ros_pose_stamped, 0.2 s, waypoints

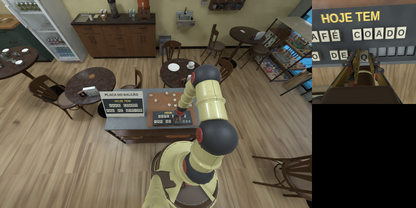R 438 -27 73, 0 0 -100, -1 -100 0, 24. Base. Head -2 59. Camera 46 190 1070, 51 -1 -86, -3 -100 0
pose: {position: {x: 0.4385, y: -0.0274, z: 0.0731}, orientation: {x: -1.000, y: 0.004, z: -0.001, w: 0.000}}
gripper: {position: 0.0236}
base: {forward: 0.0000, left: 0.0000, turn_left: 0.000}
head: {pan: -0.026, tilt: 1.034}

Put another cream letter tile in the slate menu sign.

pose: {position: {x: 0.4384, y: -0.0273, z: 0.0614}, orientation: {x: -1.000, y: 0.000, z: 0.000, w: 0.000}}
gripper: {position: 0.0198}
base: {forward: 0.0000, left: -0.0002, turn_left: 0.000}
head: {pan: -0.028, tilt: 1.033}
